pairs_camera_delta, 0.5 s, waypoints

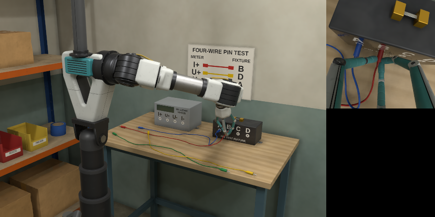R 354 136 1871, 26 75 61, 71 29 -65, 4, tips 0 -14 198, 5 4 199, -2 4 196. Base. Camera 716, 0 -96 -28

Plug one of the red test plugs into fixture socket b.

position x=-2 y=+1 z=-3 rotation rx=+0.4 ry=+0.1 rz=+0.0 grip=+37 thumb thumb_x=+0 thumb_y=+28 thumb_z=-11 index index_x=-35 index_y=-21 index_z=-22 middle middle_x=+31 middle_y=-20 middle_z=-19 | base forward=+0 left=+0 turn_left=+0.0
